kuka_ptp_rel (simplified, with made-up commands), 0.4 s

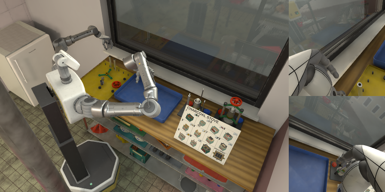R joints 82 66 -41 116 -103 100 -117, 533 -177 1255, 0 0 -100, 100 0 0, 104, tips 9 -10 133, 25 112 135, 6 113 135, -11 113 131. L joints 29 78 -21 81 103 -60 -3, 635 568 1026, -6 -34 -94, -99 16 0, 19, tips 15 -26 134, 17 -76 135, 7 -47 80, -11 -43 71. Torso joints 774. Base. Camera -159 -1195 2407, 38 56 -74, 82 -57 -1

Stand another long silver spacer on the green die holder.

R: PTP_REL {A1 -0.04, A2 0.07, A3 0.04, A4 0.05, A5 0.02, A6 -0.03, A7 0.00}
L: PTP_REL {A1 -2.92, A2 -4.29, A3 -0.67, A4 -2.81, A5 -1.78, A6 3.31, A7 -4.02}
L: GRIP(19.2)
